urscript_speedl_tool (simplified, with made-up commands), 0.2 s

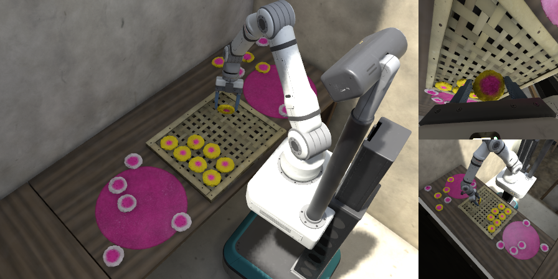R 79 1248 1101, -10 89 -45, 99 7 -9, 74. Base. Camera 1360, 0 80 60, 100 -1 0

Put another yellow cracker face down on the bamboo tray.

speedl(in_tool([-0.086, -0.199, 0.080, -0.22, -0.62, -0.22]), a=5)
rq_move(88)
set_base([0.000, 0.000, 0.00])
